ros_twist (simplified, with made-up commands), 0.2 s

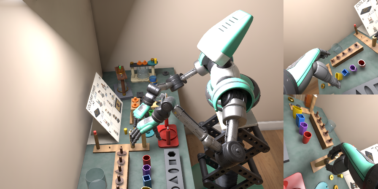R 499 95 154, 0 0 -100, 80 60 0, 22, tips 15 28 124, 24 65 125, 6 65 125, -10 40 66, -21 39 60. L 471 371 309, 0 0 -100, -100 0 0, 96, tips 15 12 123, 21 -106 124, 4 -106 125, -12 -107 122, -28 -104 102. Base. Camera 420 1413 1226, 4 -84 -54, -100 0 -8

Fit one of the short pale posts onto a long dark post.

right_twist: {linear: {x: 0.001, y: 0.000, z: -0.040}, angular: {x: 0.00, y: 0.00, z: 0.00}}
right_gripper: {position: 0.017}
right_thumb: {thumb_x: -0.002, thumb_y: -0.002, thumb_z: 0.004}
right_index: {index_x: 0.000, index_y: -0.001, index_z: 0.004}
right_middle: {middle_x: 0.000, middle_y: -0.005, middle_z: 0.004}
right_ring: {ring_x: 0.000, ring_y: -0.005, ring_z: 0.000}
right_little: {little_x: 0.004, little_y: 0.000, little_z: 0.000}
left_twist: {linear: {x: 0.000, y: 0.000, z: 0.000}, angular: {x: 0.00, y: 0.00, z: 0.00}}
left_gripper: {position: 0.096}
left_thumb: {thumb_x: 0.000, thumb_y: 0.000, thumb_z: 0.000}
left_index: {index_x: 0.000, index_y: 0.000, index_z: 0.000}
left_middle: {middle_x: 0.000, middle_y: 0.000, middle_z: 0.000}
left_ring: {ring_x: 0.000, ring_y: 0.000, ring_z: 0.000}
left_little: {little_x: 0.000, little_y: 0.000, little_z: 0.000}
cmd_vel: {linear: {x: 0.000, y: 0.000}, angular: {z: 0.00}}
